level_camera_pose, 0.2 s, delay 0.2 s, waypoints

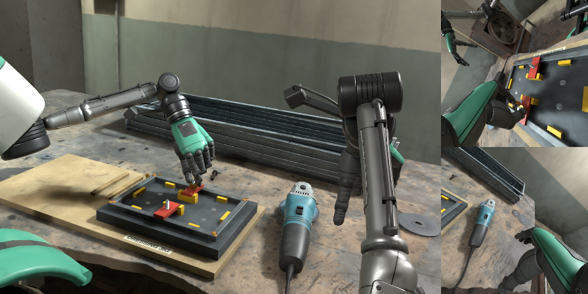R 227 298 583, -1 100 1, 56 0 83, 96, tips 15 -12 123, 21 106 124, 4 106 125, -13 107 122, -28 104 102. L -30 411 879, 25 96 11, -43 1 90, 3, tips 28 -36 123, 15 -63 126, 7 -44 66, -10 -42 59, -22 -41 54. Base. Camera 500, 2 35 94, 100 -7 0
R557574396499600501556500583096t500500500i500500500m500500500r500500500l500500500 L493603470525596511457501590003t500500500i500500500m500500500r500500500l500500500 B500500500

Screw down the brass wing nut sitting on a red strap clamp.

R556574395499600501556500583096 L491603470507599507427500568025t483519501i501489499m500502505r500501506l500501505 B500500501
